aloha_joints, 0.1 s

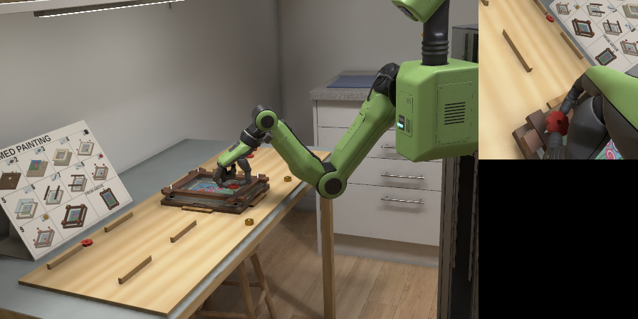R joints 32 4 114 -109 6, 564 -186 80, 0 0 -100, 99 -12 0, 16, tips 17 25 107, 17 67 108, 6 44 65, -10 42 58. Torso joints 588. Base. Camera 817 1322 648, -17 -94 -30, -98 20 -7
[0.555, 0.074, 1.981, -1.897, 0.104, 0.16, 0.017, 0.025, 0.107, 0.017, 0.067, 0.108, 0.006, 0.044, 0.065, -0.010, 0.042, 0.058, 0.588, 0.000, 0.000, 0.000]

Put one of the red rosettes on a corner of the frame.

[0.548, 0.074, 1.976, -1.885, 0.104, 0.01, 0.017, 0.026, 0.106, 0.018, 0.063, 0.106, 0.006, 0.044, 0.065, -0.010, 0.042, 0.057, 0.588, 0.000, 0.000, 0.000]
